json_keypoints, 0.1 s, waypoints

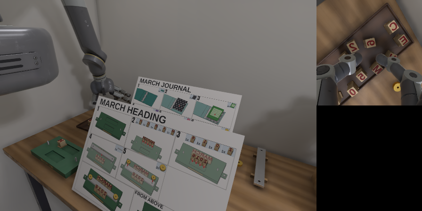R 581 300 872, 28 16 -95, 77 -63 12, 26, tips 0 -26 176, 30 125 157, 0 23 178, -30 125 157. Base. Camera -3 -373 1265, 78 47 -42, 52 -85 2
{"arm": {"points": [547.1, 280.8, 985.7, 563.3, 314.0, 869.3, 598.5, 285.3, 875.0], "thumb": [0.0, -25.6, 176.1], "index": [30.3, 125.0, 156.7], "middle": [0.0, 23.4, 178.1], "ring": [-30.3, 124.9, 156.7]}, "base": [0.0, 0.0, 0.000]}

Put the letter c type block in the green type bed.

{"arm": {"points": [588.6, 318.1, 982.9, 629.2, 335.1, 868.9, 638.3, 290.1, 874.8], "thumb": [0.0, -25.8, 176.4], "index": [30.3, 125.0, 156.4], "middle": [0.0, 23.8, 178.4], "ring": [-30.3, 125.1, 157.2]}, "base": [-0.5, 0.0, 0.000]}
